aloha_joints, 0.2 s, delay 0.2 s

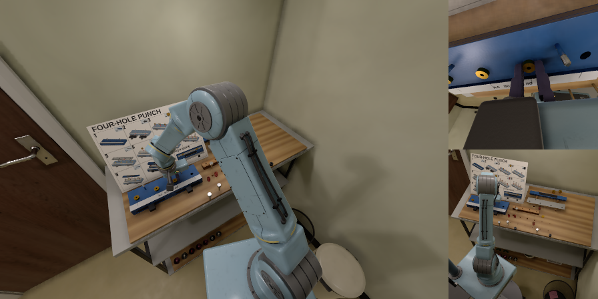R joints -25 36 18 106 -27 47 19, 452 309 55, -1 2 -100, 33 -94 -2, 17. Torso joints 471. Head -12 45. Camera 19 168 641, 69 -14 -71, -20 -98 0
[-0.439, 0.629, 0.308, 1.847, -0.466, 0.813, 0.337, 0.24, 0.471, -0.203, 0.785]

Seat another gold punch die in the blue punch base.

[-0.449, 0.630, 0.299, 1.846, -0.475, 0.815, 0.346, 0.38, 0.471, -0.202, 0.786]
